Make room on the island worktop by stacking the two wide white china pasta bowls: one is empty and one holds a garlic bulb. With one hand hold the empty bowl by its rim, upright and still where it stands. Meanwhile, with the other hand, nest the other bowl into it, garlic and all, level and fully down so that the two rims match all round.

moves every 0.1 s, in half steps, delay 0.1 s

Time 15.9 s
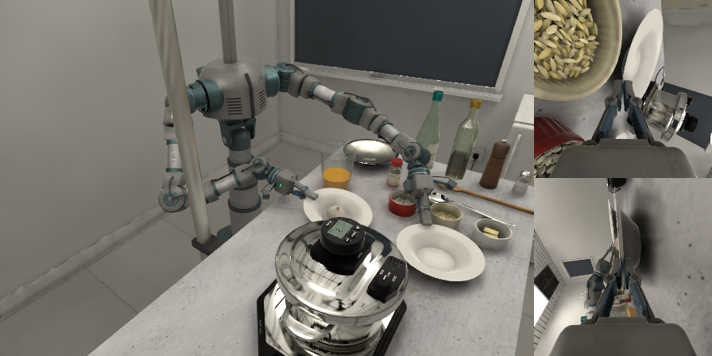C532 R530658471578517440486598511003e412668490 L611660441494554416496416446002e581619559

R504460495490500487500
R503468498491500489500
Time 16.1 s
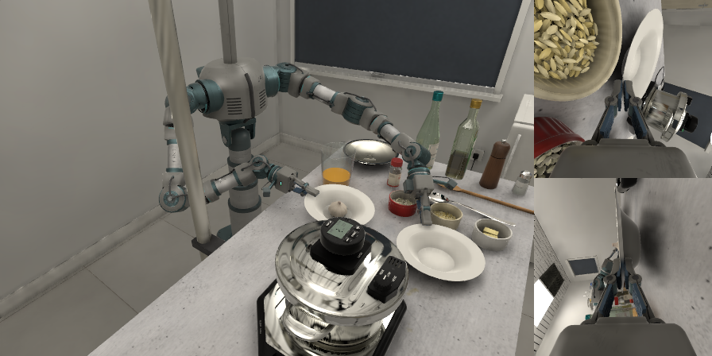C532 R531654470579513440490599508003e413668490 L611660441494555416496416446002e581619559

R502480499495500491500
hold
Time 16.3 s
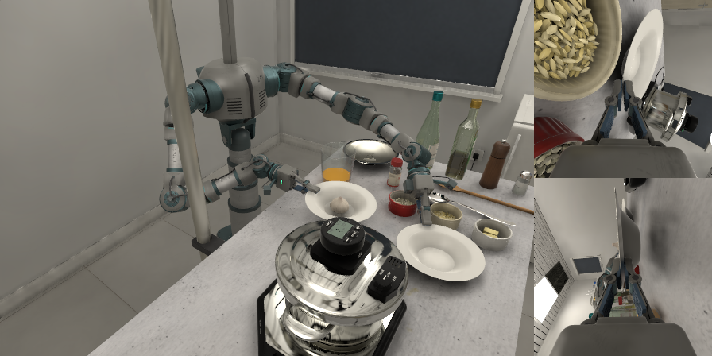C532 R532651470579509440493600506003e413668490 L611660441494555416496416446002e581619559

hold
hold
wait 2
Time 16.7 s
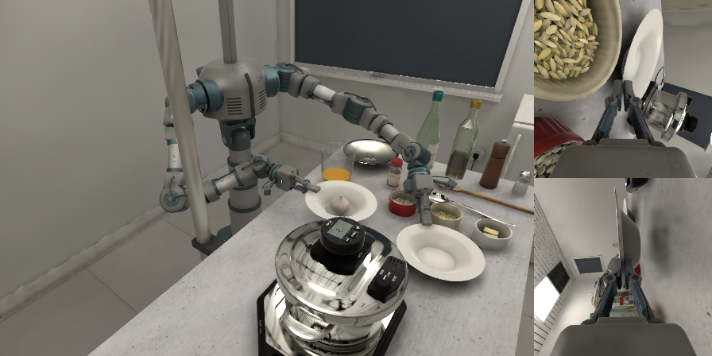C532 R532651470579509440494600506003e413668490 L611660441494555416496416446002e581619559

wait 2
R508490493
R519484482
